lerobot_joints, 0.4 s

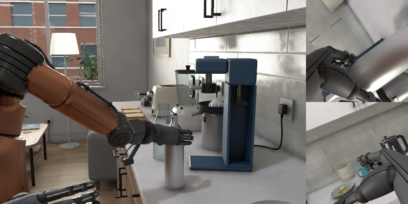R joints 6 60 -11 105 -70 -84 79, 512 -26 197, -5 99 -9, 94 8 32, 81, tips 13 -10 103, 18 89 104, 3 90 105, -11 90 102. L joints -36 89 -73 121 58 -25 -47, 418 456 148, -28 91 -31, -95 -30 0, 81, tips 12 7 104, 17 -86 105, 3 -86 105, -11 -87 102. Torso joints 265. Camera 884 -327 417, -56 81 -17, 82 57 -1
{"right_j1.pos": 5.7, "right_j2.pos": 60.2, "right_j3.pos": -11.1, "right_j4.pos": 105.2, "right_j5.pos": -70.1, "right_j6.pos": -83.8, "right_j7.pos": 78.5, "right_grip.pos": 100, "right_thumb_x.pos": 12.5, "right_thumb_y.pos": -10.3, "right_thumb_z.pos": 103.3, "right_index_x.pos": 17.8, "right_index_y.pos": 89.0, "right_index_z.pos": 104.3, "right_middle_x.pos": 3.3, "right_middle_y.pos": 89.6, "right_middle_z.pos": 105.3, "right_ring_x.pos": -10.6, "right_ring_y.pos": 89.9, "right_ring_z.pos": 102.2, "left_j1.pos": -36.0, "left_j2.pos": 89.1, "left_j3.pos": -73.2, "left_j4.pos": 120.7, "left_j5.pos": 57.5, "left_j6.pos": -25.3, "left_j7.pos": -47.0, "left_grip.pos": 100, "left_thumb_x.pos": 12.4, "left_thumb_y.pos": 7.4, "left_thumb_z.pos": 104.2, "left_index_x.pos": 17.5, "left_index_y.pos": -86.0, "left_index_z.pos": 105.2, "left_middle_x.pos": 3.2, "left_middle_y.pos": -86.1, "left_middle_z.pos": 104.9, "left_ring_x.pos": -10.8, "left_ring_y.pos": -86.8, "left_ring_z.pos": 102.4, "t1.pos": 265.4}

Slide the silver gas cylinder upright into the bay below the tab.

{"right_j1.pos": 5.7, "right_j2.pos": 60.2, "right_j3.pos": -11.1, "right_j4.pos": 105.2, "right_j5.pos": -70.1, "right_j6.pos": -83.8, "right_j7.pos": 78.6, "right_grip.pos": 100, "right_thumb_x.pos": 12.5, "right_thumb_y.pos": -10.3, "right_thumb_z.pos": 103.3, "right_index_x.pos": 17.8, "right_index_y.pos": 89.0, "right_index_z.pos": 104.3, "right_middle_x.pos": 3.3, "right_middle_y.pos": 89.6, "right_middle_z.pos": 105.3, "right_ring_x.pos": -10.6, "right_ring_y.pos": 89.9, "right_ring_z.pos": 102.2, "left_j1.pos": -36.1, "left_j2.pos": 89.2, "left_j3.pos": -73.2, "left_j4.pos": 120.7, "left_j5.pos": 57.6, "left_j6.pos": -25.2, "left_j7.pos": -47.0, "left_grip.pos": 86, "left_thumb_x.pos": 12.5, "left_thumb_y.pos": 1.1, "left_thumb_z.pos": 104.5, "left_index_x.pos": 17.4, "left_index_y.pos": -80.8, "left_index_z.pos": 105.5, "left_middle_x.pos": 3.3, "left_middle_y.pos": -78.9, "left_middle_z.pos": 104.9, "left_ring_x.pos": -10.8, "left_ring_y.pos": -82.8, "left_ring_z.pos": 102.4, "t1.pos": 265.4}
